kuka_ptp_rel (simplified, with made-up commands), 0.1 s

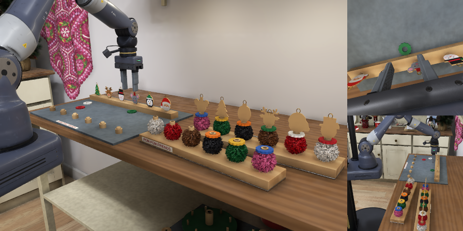R joints 1 50 66 0 64 13, 607 -11 109, -1 0 -100, 25 97 0, 49. Torso joints 518. Base. Camera -386 -686 348, 86 42 -29, 43 -90 -3

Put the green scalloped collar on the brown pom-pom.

PTP_REL {A1 0.02, A2 1.38, A3 0.41, A4 0.00, A5 -1.79, A6 -0.03}
